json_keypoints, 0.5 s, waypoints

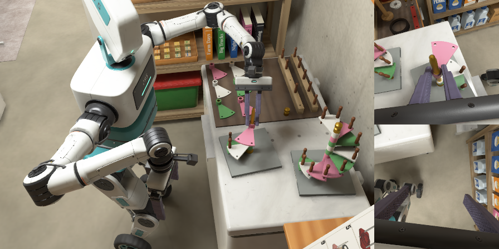R 338 -380 254, 0 0 -100, 0 -100 0, 128. L 534 18 187, 12 -60 -79, -98 -19 0, 23. Base. Camera 603 -910 1248, -21 62 -76, 96 26 -6
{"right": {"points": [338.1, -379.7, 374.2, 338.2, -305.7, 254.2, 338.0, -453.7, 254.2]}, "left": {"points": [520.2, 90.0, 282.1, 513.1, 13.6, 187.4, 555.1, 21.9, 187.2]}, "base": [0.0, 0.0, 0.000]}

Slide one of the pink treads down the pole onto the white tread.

{"right": {"points": [338.9, -378.9, 374.0, 338.9, -304.9, 254.0, 338.8, -452.9, 254.0]}, "left": {"points": [519.2, 90.4, 207.6, 517.3, 14.2, 113.3, 550.9, 21.2, 113.2]}}
